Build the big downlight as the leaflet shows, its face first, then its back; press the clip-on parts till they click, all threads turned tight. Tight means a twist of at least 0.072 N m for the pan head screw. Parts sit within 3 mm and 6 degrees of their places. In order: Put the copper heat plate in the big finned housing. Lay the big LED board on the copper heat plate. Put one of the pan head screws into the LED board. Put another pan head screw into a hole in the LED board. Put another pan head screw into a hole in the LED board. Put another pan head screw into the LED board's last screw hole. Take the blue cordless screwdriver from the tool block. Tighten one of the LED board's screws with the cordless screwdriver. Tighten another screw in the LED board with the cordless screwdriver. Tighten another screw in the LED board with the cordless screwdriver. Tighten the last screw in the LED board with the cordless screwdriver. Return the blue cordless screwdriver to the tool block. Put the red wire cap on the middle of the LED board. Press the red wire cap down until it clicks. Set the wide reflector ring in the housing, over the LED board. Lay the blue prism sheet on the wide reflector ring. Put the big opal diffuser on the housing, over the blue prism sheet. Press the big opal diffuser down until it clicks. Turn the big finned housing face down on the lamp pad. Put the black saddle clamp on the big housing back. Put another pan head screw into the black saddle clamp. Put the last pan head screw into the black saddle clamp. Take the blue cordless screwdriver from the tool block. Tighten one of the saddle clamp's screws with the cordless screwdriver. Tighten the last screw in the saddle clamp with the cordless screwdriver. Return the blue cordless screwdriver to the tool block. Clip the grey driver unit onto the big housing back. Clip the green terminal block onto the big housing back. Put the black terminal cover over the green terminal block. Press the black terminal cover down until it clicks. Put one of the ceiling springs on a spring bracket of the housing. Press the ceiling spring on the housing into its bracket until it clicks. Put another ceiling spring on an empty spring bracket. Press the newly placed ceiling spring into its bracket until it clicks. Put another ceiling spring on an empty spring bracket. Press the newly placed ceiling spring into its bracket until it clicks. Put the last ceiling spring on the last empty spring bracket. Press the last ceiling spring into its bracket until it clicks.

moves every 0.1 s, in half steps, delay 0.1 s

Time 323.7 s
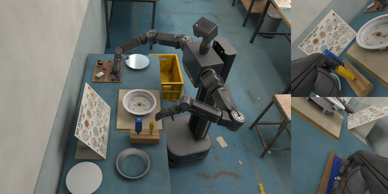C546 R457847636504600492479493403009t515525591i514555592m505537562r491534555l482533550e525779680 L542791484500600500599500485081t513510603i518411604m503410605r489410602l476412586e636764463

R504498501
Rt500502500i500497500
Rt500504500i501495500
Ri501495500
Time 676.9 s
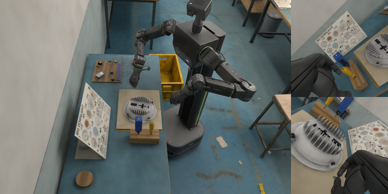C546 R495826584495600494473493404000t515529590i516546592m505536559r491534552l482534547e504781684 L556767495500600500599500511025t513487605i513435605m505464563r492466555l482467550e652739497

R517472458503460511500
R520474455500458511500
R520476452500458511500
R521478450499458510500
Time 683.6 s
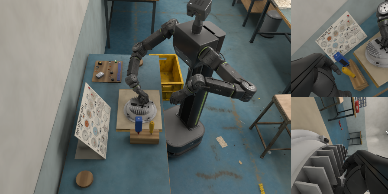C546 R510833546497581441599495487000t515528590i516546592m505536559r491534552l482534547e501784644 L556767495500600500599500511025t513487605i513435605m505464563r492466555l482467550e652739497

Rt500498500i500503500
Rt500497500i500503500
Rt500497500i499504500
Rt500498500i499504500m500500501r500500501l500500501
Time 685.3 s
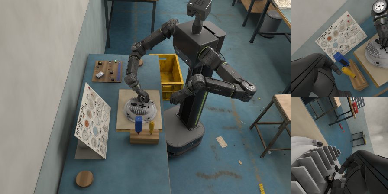C546 R510829546499591458599495487006t514526590i515553592m505536562r491533556l481534549e498778637 L556767495500600500599500511025t513487605i513435605m505464563r492466555l482467550e652739497

R501490501525498497500
R501494501
hold
hold
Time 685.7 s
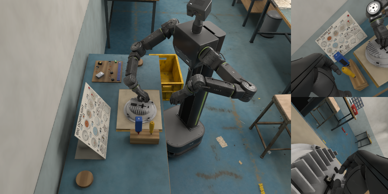C546 R510828546501595469599495487006t514526590i515553592m505536562r491533556l481534549e498775632 L556767495500600500599500511025t513487605i513435605m505464563r492466555l482467550e652739497

hold
hold
R496490518499504501500t500499500i500501500
R489482537497510500500
R475480568497516500500
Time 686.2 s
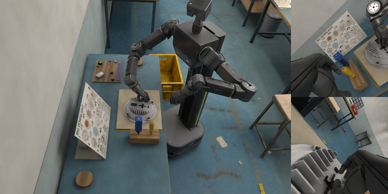C546 R509826548500595468599495485007t514526590i515553592m505536562r491533556l481534549e497775635 L556767495500600500599500511025t513487605i513435605m505464563r492466555l482467550e652739497

R463486593496520499500
R455494613496522499500e480496627
R454500623494522500500e488492634
R454504626497524500500
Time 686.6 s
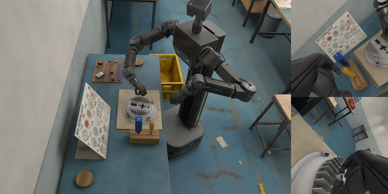C546 R502825565496594466596495473007t514525590i515554592m505536562r491533556l481534549e494775656 L556767495500600500599500511025t513487605i513435605m505464563r492466555l482467550e652739497

R452508627497524500500
R452510627497526500500
R452512627496524501500
R452514627496524501500
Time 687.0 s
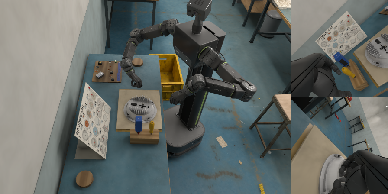C546 R494826586490593465591494459007t514525590i515554592m505536562r491533556l481534549e496772678 L556767495500600500599500511025t513487605i513435605m505464563r492466555l482467550e652739497

R451516626496524501500e534468607
R451518626496526501500e536462598
R451518626496526501500
R452518625496526501500
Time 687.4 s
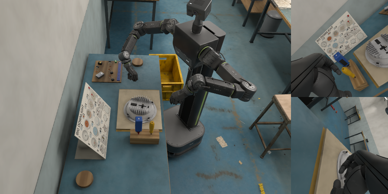C546 R485829607484592464584494446007t514525590i515554592m505536562r491533556l481534549e503766696 L556767495500600500599500511025t513487605i513435605m505464563r492466555l482467550e652739497

R452518625497524503500
R452520625497524503500
R451520626497526503500
R452522625497526503500
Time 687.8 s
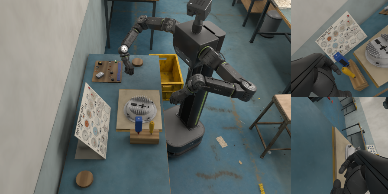C546 R477833628478591465575493435007t514525590i515554592m505536562r491533556l481534549e509760708 L556767496500600500599500511025t513487605i513435605m505464563r492466555l482467550e652739497

R452522625497526503500
R452524625497526506500
R452524625497526506500
R454526623499526504500
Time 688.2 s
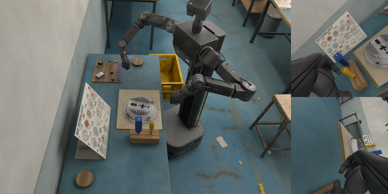C546 R468837649471590467565493424007t514525590i515554592m505536562r491533556l481534549e514755713 L556767496500600500599500511025t513487605i513435605m505464563r492466555l482467550e652739497

R455526622497524503500
R458526613499524504500
R462526600499520504500
R472524576500516503500
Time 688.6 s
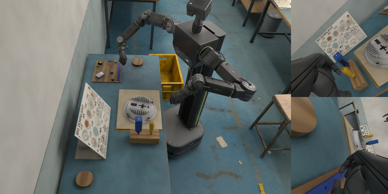C546 R461841669465588469554492416007t514525590i515554592m505536562r491533556l481534549e516756715 L556767496500600500599500511025t513487605i513435605m505464563r492466555l482467550e652739497

R480522554500512503500
R490514530
hold
hold
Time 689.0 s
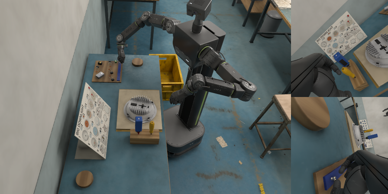C546 R458844676462588471550493414007t514525590i515554592m505536562r491533556l481534549e516758714 L556767496500600500599500511025t513487605i513435605m505464563r492466555l482467550e652739497

hold
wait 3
R503498497
hold
hold
